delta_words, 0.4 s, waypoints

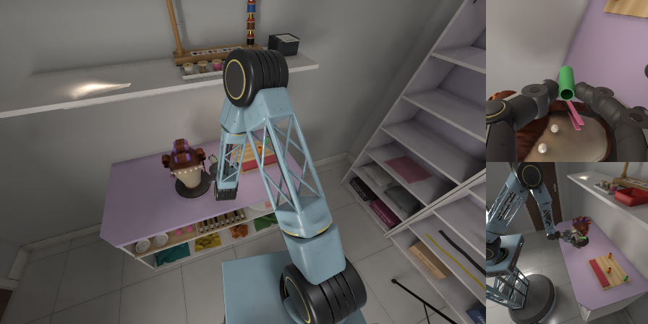R -143 739 659, -25 38 89, 45 86 -24, 15, tips 0 -21 175, 30 95 176, 0 18 177, -30 94 176. Base. Camera 938, 0 74 67, 100 0 0

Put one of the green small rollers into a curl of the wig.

R left 37 down 2 near 59 tipaway 16 ccw 1 tipleft 7 close 14t500510497i500500500m500482493 B500500500
